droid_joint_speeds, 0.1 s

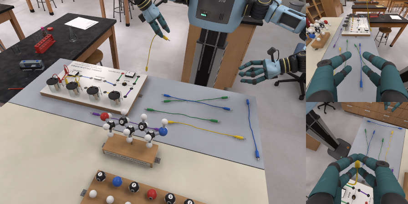R joints 105 28 -90 55 134 -103 5, 518 -115 1203, -31 50 -81, 85 53 0, 0, tips 19 -4 131, 19 7 131, -19 9 131, -19 -8 131. L joints 68 74 -69 87 -36 68 -169, 509 268 1099, 19 -86 -47, -98 -21 -1, 23, tips 19 20 131, 19 -20 131, -19 -20 131, -19 20 131. Torso joints 750. Base. Camera 1286 239 1585, -63 -33 -70, -48 88 2

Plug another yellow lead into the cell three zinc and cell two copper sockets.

[0.02, 0.06, 0.01, 0.13, 0.01, 0.04, 0.06, 1.00, 0.000, 0.000, 0.000, 0.000, 0.000, 0.000, 0.000, 0.000, 0.000, 0.000, 0.000, 0.000, -0.01, 0.06, 0.01, 0.07, 0.02, -0.02, -0.01, 0.79, 0.000, 0.000, 0.000, 0.000, 0.000, 0.000, 0.000, 0.000, 0.000, 0.000, 0.000, 0.000, 0.000, 0.006, -0.003, 0.01]
